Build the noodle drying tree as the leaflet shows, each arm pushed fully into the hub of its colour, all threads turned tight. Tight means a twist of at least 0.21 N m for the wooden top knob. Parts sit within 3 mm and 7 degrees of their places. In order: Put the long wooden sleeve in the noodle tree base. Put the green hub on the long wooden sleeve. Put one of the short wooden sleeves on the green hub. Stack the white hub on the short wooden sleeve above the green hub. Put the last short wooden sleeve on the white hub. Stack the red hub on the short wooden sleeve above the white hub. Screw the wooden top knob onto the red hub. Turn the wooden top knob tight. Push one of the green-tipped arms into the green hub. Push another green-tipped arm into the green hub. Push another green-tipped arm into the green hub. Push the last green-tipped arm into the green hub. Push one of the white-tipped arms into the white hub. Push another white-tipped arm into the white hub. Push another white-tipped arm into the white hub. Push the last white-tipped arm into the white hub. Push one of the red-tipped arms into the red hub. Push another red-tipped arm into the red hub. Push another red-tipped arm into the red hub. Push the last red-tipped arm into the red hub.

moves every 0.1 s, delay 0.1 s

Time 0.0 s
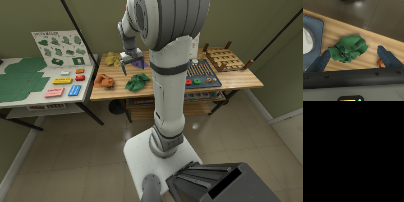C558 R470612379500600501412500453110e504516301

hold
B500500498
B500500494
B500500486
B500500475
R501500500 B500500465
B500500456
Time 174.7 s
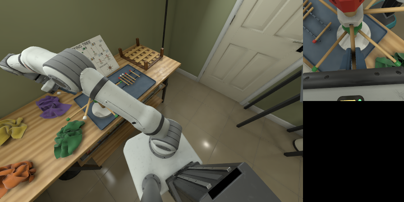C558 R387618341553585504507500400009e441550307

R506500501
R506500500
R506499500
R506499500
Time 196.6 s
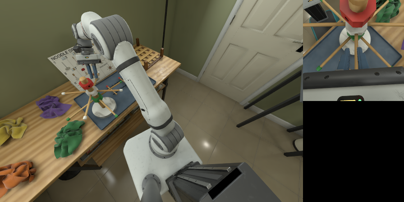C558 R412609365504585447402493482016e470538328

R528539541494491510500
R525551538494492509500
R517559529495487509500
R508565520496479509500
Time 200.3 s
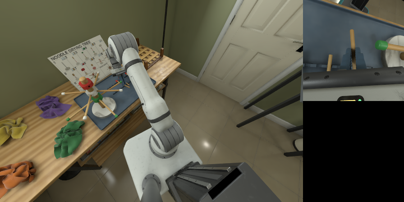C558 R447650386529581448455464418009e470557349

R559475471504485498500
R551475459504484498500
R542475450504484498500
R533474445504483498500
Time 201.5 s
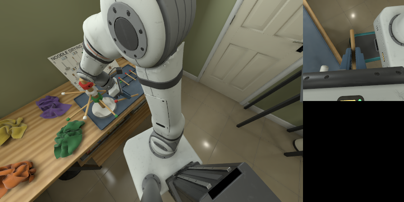C558 R463618332553584509540484410009e497515290

R438484466503487503500
R436485469503490503500
R434485473503492503500
R431486481503492503500
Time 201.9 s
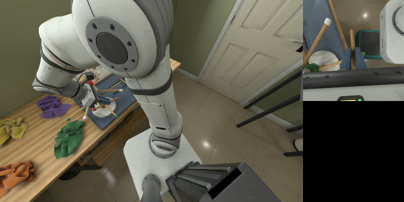C558 R439611319548585523557490418009e490515286

R429486490503492503500
R430486501503491503500
R432486510503491503500
R440487515503491503500
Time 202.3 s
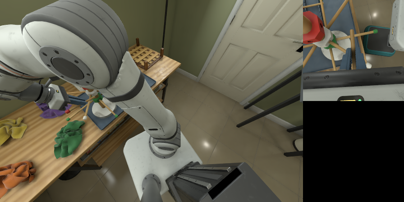C558 R411605317541585532566496425009e474521285

R452489518503492502500
R470492517502494502500
R487496516
R497498511500498501500
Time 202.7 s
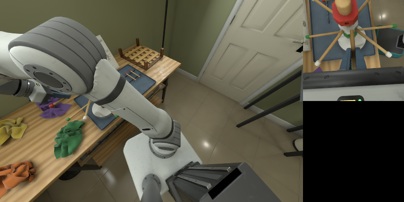C558 R395601324536585538573500432009e462527287

R500500506
R500500501
hold
hold
R501500500
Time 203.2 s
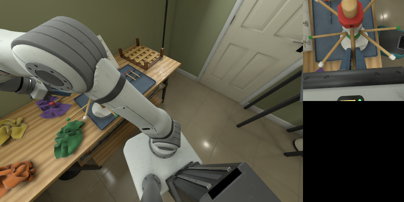C558 R395601326535585539574500433009e462527288

R503500501501499500500
R505500502501498500500
R505500503
R503500503
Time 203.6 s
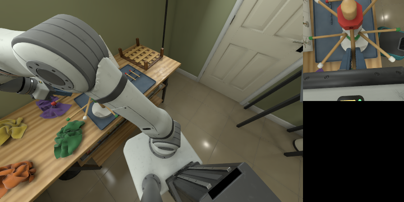C558 R396601327534585540575501434009e463527288

R502500504
R503499503
R504499504
R504500504
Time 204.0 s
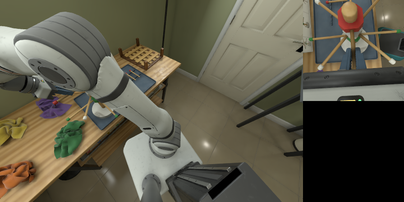C558 R397601328534585540575501434009e464526288

R504500505
R504500505
R504499504
R503500503
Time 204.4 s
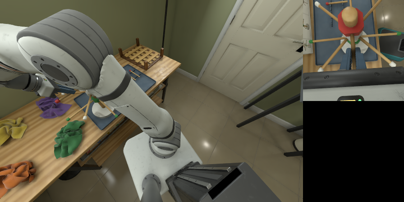C558 R399601330534585540575501434009e465525289

R502500502
hold
R501499501
R501500501
hold
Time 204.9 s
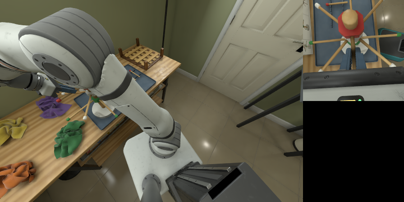C558 R400601331534585540575501434009e466525289

R501500501
hold
hold
R501500501500500500508
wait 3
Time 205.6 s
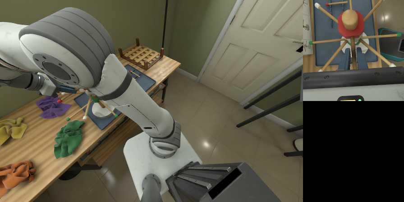C558 R400601331534585540575501434017e466525289

R500499500
hold
R500494500
R500482500500501500500
R504469506500505500500
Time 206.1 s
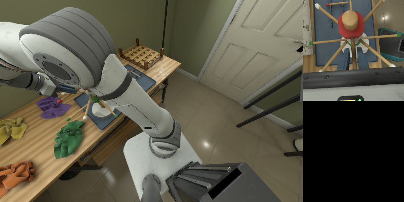C558 R400600331534585540575501434017e467525289

R511460519501515499500
R520462534501525498500
R527475547501533497500
R532491554501536498500
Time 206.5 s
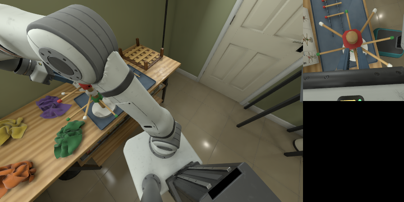C557 R404586338542584533562501421017e467525293

R533510555501535498500
R532524552501532499500
R529536547500528500500
R527544544500524501500
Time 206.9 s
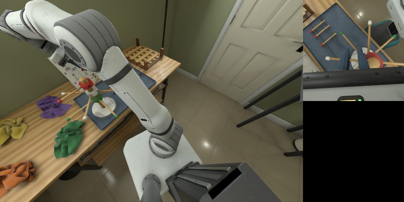C558 R417588360555583510517500402017e464530307

R524549541500522501500
R522551539501521501500
R520553538501520501500
R519554537501520501500
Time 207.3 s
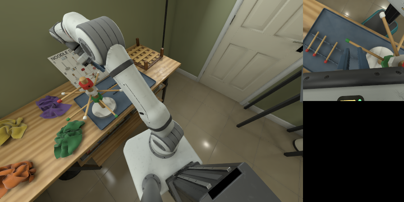C558 R427607377554584491484500401017e464538322

R518555537500519501500
R517555537500519501500
R516556535501519501500
R515555532501518501500
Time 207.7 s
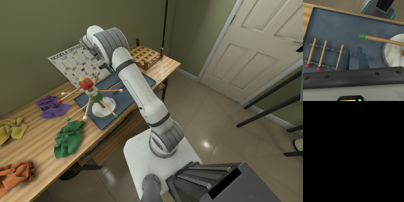C558 R435630392548584477458500409017e463551339

R513551528501516501500
R510544522501513500500
R506534513501509500500
R502523506
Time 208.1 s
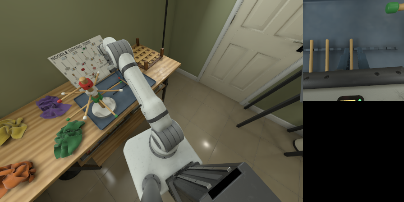C558 R440651404541585467438500422017e464566352

R501511502500501501500
R500503500
R500499499500500500500
hold
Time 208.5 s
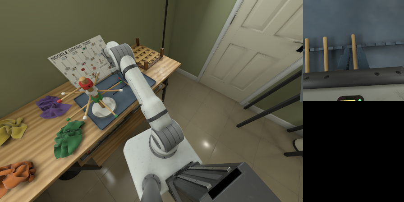C558 R441657406540585466435500424017e464570355

R500502500
R500510500
R500517500
R500519499
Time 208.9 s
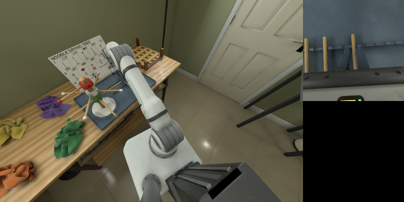C558 R441658406540585466435500424017e464571355

R500516500
R500508500
hold
hold
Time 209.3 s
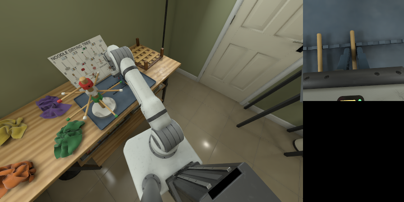C558 R441665405540585466435500424017e463574356

R500500499500500500496
hold
R500500500500500500496
R500499500500500500497
R500500500500500500497
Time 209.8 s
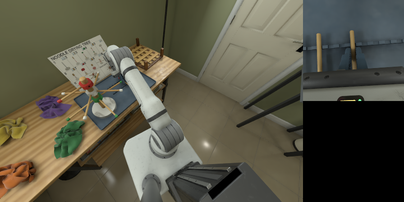C558 R441665405540585466435500424012e463574356

R500500500500500500497
hold
hold
R500499500
R501490500500498500500
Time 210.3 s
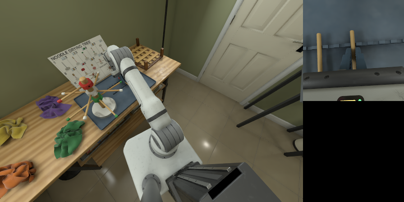C558 R440665406540585466435500424009e463574356

R501478499500494500500
R504465493501481500500
R507457486501467500500
R510453479500457500500
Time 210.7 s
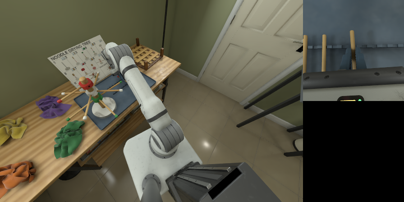C558 R441657404544585471444500417009e463568352

R511453476500454500500
R512454474500453500500
R512454471500453500500
R512456469500453499500
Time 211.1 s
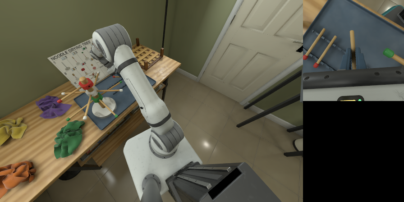C558 R445639396552585503503501400009e467543333

R512458468500454499500
R512461466500454499500
R513464464500454499500
R511468461501454498500
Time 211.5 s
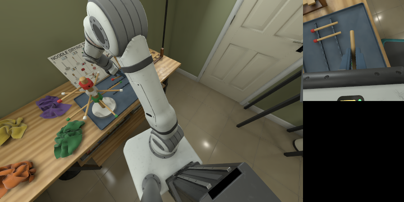C558 R450621383540585535564501424009e483522308

R506472458501454499500
R497477453501453499500
R489482449501453500500
R478486445500454500500
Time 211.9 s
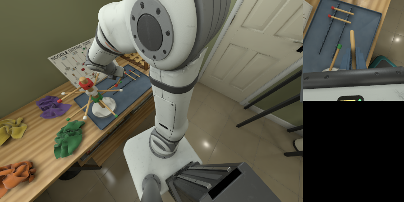C558 R452610365511583554598500480009e507513284

R469488443499455500500
R463490443498457499500
R462492446498460499500
R465493456498466499500
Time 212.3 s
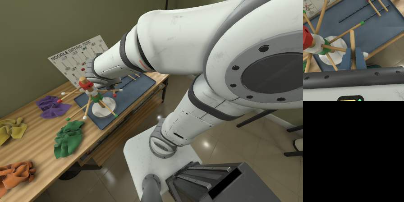C558 R441605342477583551591499542009e526513272

R470495467498474500500
R476497482498483500500
R481499494498491500500
R488500501
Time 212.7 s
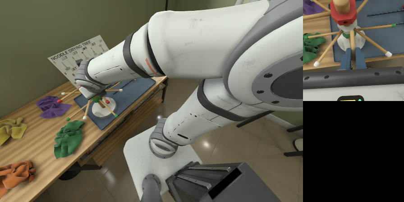C558 R429602328460584538568499573009e529514272

hold
hold
hold
hold
